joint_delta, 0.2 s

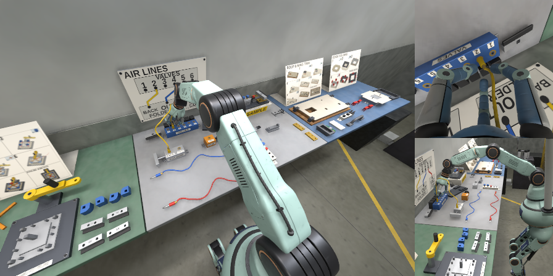R joints -2 49 57 20 47 -49, 719 94 954, 32 27 -91, 69 59 42, 28, tips 0 -22 147, 19 11 146, -19 11 146. Torso joints 273. Base. Head -25 48. Camera 45 177 1521, 61 -28 -74, -42 -91 0

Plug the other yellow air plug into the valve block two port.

R516463524508518497500t500500500i500500500m500500500 E501500
